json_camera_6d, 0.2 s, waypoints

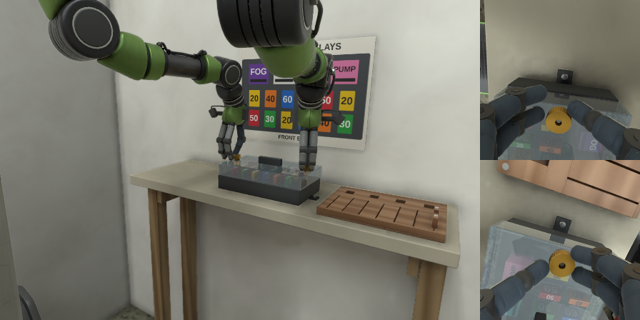R 170 8 799, -2 99 15, -18 14 -97, 20, tips 0 -19 144, 12 19 146, -12 18 146. L -23 -19 921, -8 98 17, 52 -11 85, 20, tips 0 16 144, 12 -21 146, -12 -22 146. Base. Camera 1118, 1 -98 -22
{"right": {"position": [0.170, 0.008, 0.799], "rotation": [0.984, 0.048, -0.174, -0.179, 0.142, -0.974], "gripper": 0.020, "thumb": [0.000, -0.019, 0.144], "index": [0.012, 0.019, 0.146], "middle": [-0.012, 0.018, 0.146]}, "left": {"position": [-0.023, -0.019, 0.921], "rotation": [-0.849, -0.155, 0.506, 0.523, -0.106, 0.845], "gripper": 0.020, "thumb": [0.000, 0.016, 0.144], "index": [0.012, -0.021, 0.146], "middle": [-0.012, -0.022, 0.146]}, "base": [0.000, 0.000, 0.000]}

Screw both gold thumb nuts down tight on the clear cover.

{"right": {"position": [0.171, 0.003, 0.799], "rotation": [1.000, 0.014, -0.012, -0.014, 0.155, -0.988], "gripper": 0.024, "thumb": [0.000, -0.020, 0.144], "index": [0.012, 0.021, 0.146], "middle": [-0.012, 0.021, 0.147]}, "left": {"position": [-0.010, -0.024, 0.916], "rotation": [-0.922, -0.093, 0.377, 0.387, -0.136, 0.912], "gripper": 0.035, "thumb": [0.000, 0.029, 0.146], "index": [0.012, -0.023, 0.147], "middle": [-0.012, -0.023, 0.147]}, "base": [0.000, 0.000, 0.000]}
